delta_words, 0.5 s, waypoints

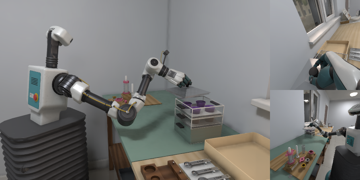R 294 246 1110, 69 57 45, 54 1 -84, 15, tips 15 26 124, 15 67 125, 7 45 63, -10 43 56, -22 42 51. Base. Camera 521, 0 25 97, 100 1 0

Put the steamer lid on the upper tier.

R right 1 down 1 away 1 tipaway 0 close 15t502518495i502484495m500500500r500500500l501500500 B495508470
